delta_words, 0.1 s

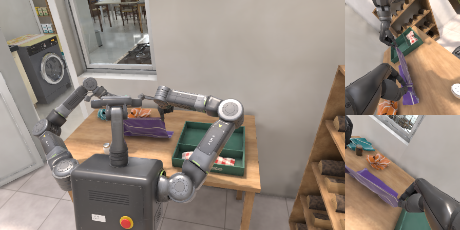R -93 665 1032, -10 99 5, 12 -4 99, 0, tips 13 41 125, 17 50 125, 7 45 63, -10 43 56, -22 41 51. L -333 669 1082, 5 100 6, -99 5 10, 0, tips 16 -40 123, 17 -54 124, 7 -45 63, -10 -43 56, -22 -42 51. Base. Camera 1605, -3 53 85, 100 6 0

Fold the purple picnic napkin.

R left 3 down 14 near 15 tipnear 1t504523491i504477489m499500500r500500500l500500500 L left 3 down 14 near 15 tipnear 1 tipleft 1t501483493i502515494m500500501r500500500l500500500 B500500500
